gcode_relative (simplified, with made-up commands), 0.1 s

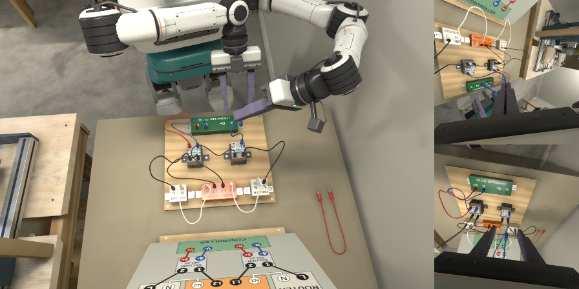R 385 95 226, 51 -6 -86, 19 98 5, 60. L 461 71 312, -25 -66 -71, 11 -75 66, 2. Base. Camera 790 -64 930, -39 9 -91, 26 97 -2

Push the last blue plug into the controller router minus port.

T1 G91 G1 X11.3 Y-0.9 Z-3.9 A1.1 B0.3 C0.4 S28.2
T2 G91 G1 X0.0 Y0.0 Z0.0 A0.0 B0.0 C0.0 S3.9
